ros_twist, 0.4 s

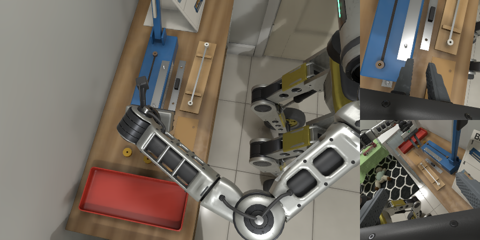R 303 -308 406, 33 79 -52, 83 -50 -23, 110. L 491 169 98, -5 -51 -86, -100 9 1, 22. Base. Camera 351 489 847, 10 -38 -92, -99 -11 -6

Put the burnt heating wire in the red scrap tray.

right_twist: {linear: {x: 0.000, y: 0.000, z: 0.000}, angular: {x: 0.00, y: 0.00, z: 0.00}}
right_gripper: {position: 0.110}
left_twist: {linear: {x: 0.109, y: -0.206, z: -0.003}, angular: {x: -0.03, y: 0.00, z: 0.00}}
left_gripper: {position: 0.022}
cmd_vel: {linear: {x: 0.000, y: 0.000}, angular: {z: 0.000}}
